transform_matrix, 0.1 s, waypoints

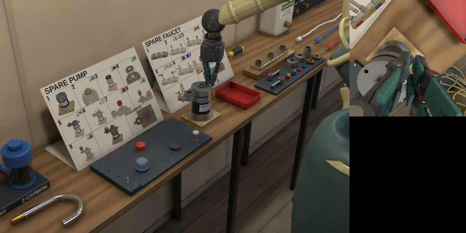R 640 -367 1017, 0 0 -100, -98 -22 0, 7. Camera 28 1120 1910, 38 -74 -55, -89 -46 0
matrix: 0.216 -0.976 0.003 0.640 -0.976 -0.216 0.001 -0.367 0.000 -0.003 -1.000 1.017; gripper: 0.007

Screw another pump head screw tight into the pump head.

matrix: 0.096 -0.995 0.003 0.637 -0.995 -0.096 0.001 -0.367 -0.001 -0.003 -1.000 1.015; gripper: 0.000
